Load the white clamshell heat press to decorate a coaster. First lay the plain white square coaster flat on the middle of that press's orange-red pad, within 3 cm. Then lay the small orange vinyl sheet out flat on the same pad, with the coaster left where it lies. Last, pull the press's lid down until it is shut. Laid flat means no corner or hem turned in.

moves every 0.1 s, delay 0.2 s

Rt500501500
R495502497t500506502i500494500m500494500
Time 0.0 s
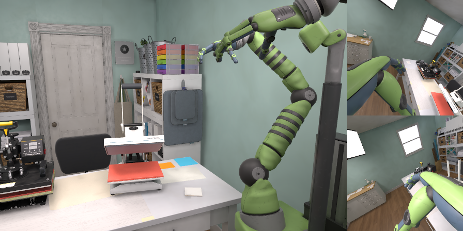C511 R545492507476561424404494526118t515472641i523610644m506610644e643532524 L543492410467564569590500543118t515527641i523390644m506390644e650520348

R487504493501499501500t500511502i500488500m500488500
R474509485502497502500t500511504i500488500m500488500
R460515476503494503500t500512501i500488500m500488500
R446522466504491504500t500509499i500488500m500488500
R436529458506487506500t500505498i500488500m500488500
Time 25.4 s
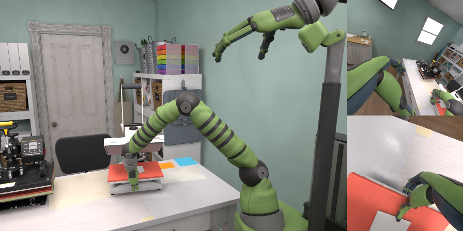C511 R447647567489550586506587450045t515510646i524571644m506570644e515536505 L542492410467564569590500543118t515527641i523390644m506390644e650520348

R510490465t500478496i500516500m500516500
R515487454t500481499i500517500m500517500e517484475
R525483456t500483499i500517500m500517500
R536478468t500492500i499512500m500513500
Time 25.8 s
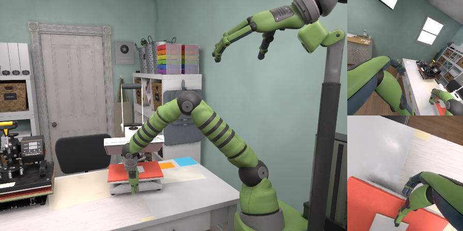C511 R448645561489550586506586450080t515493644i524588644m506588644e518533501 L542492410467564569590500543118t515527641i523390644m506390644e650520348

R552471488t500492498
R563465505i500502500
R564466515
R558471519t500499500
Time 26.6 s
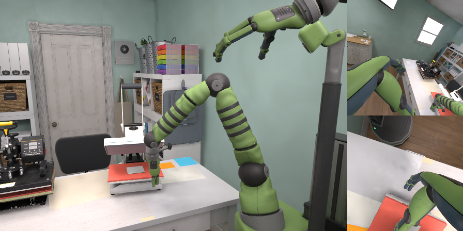C511 R478628557488550586506586450109t515478643i523603644m506603644e552516517 L542492410467564569590500543118t515527641i523390644m506390644e650520348

R525489517500501500500
R523489516500501501500e537521565
R523488517500502502500e537518549
R527485523498505507500e550518542
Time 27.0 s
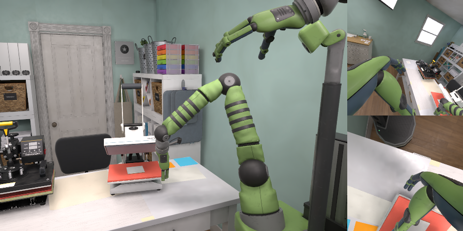C511 R487624563489551585506586449109t515479643i523603644m506603644e567521542 L542492410467564569590500543118t515527641i523390644m506390644e650520348

R534482530496508512500e568520539
R539479539492513520500e587523534
R542477547490518527500e600530529
R541477551487522533500
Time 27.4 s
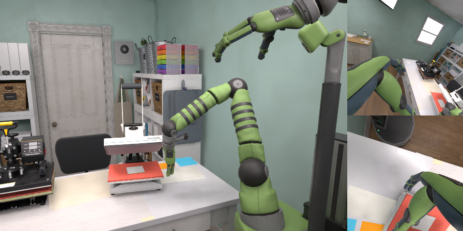C511 R494621569489552585499585447109t515479643i523603644m506603644e578525552 L542492410467564569590500543118t515527641i523390644m506390644e650520348

R538479554486526536500
R533482555484529538500
R529485554484531538500
R525487553483533538500e567540496
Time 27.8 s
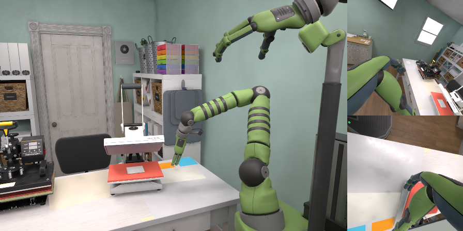C511 R508614586489561579456568441109t515479643i523603644m506603644e617540562 L543492410467564569590500543118t515527641i523390644m506390644e650520348

R521490552483534537500e554534493
R518492551483535536500
R515494551483536535500
R513495550483536533500e518502486
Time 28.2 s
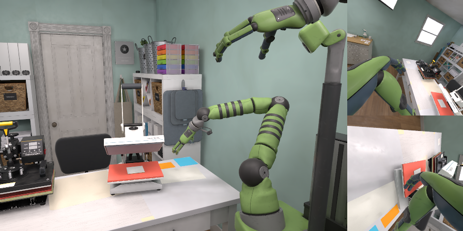C511 R516611600489569572419536453109t515479643i523603644m506603644e633549561 L543492410467564569590500543118t515527641i523390644m506390644e650520348

R510497547484535531500e505489485
R508498544485534528500e499489491
R506500543485534526500e499502504
R504501542485535525500e503524520
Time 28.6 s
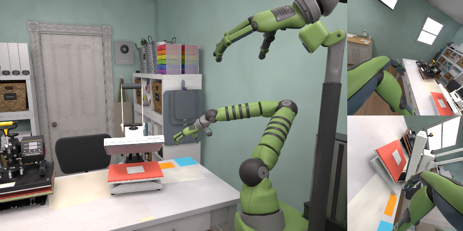C511 R520610618488578561401492492109t515479643i523603644m506603644e640550556 L543492410467564569590500543118t515527641i523390644m506390644e650520348

R502503545485537525500
R500505549484540525500
R498507552483542524500
R495509554483543523500
